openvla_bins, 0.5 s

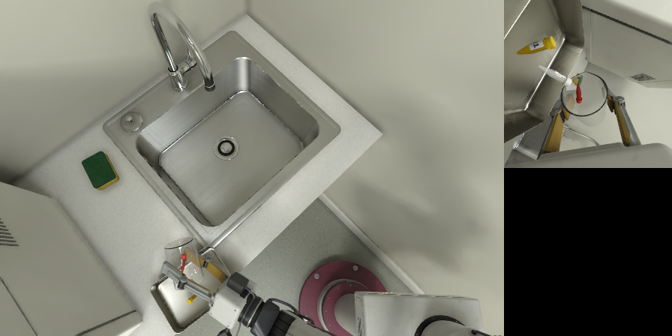R -165 216 690, -85 -43 30, -41 16 -90, 66. Camera 834, 1 -30 -95

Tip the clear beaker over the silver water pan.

128 136 127 174 138 106 107
